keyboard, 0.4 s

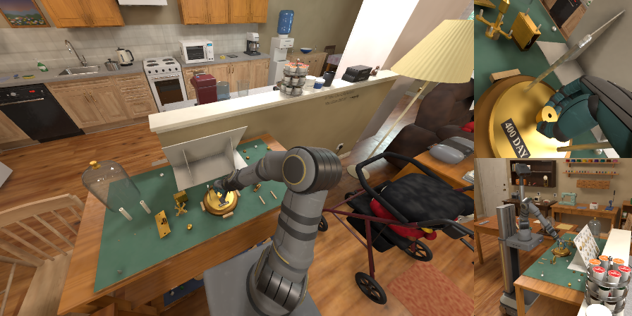R -82 646 439, -1 100 -1, -71 0 70, 20, tips 12 22 104, 17 55 105, 3 55 105. Base. Camera 710, 0 68 73, 100 0 0

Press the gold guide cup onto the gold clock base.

> d1 f3 x15
